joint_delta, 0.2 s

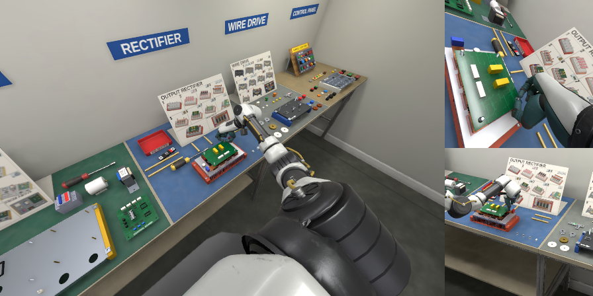R joints 24 40 72 69 -74 -53, 510 -442 78, 6 5 -100, 77 64 7, 0, tips 19 35 105, 18 57 108, 7 44 66, -10 42 59, -22 41 53. Torso joints 447. Base. Head -39 48. Camera 52 -55 698, 52 -42 -75, -63 -77 0

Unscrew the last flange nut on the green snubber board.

R611474347514378286499t499503499i501494497m500500500r500500499l500500500 B500500500
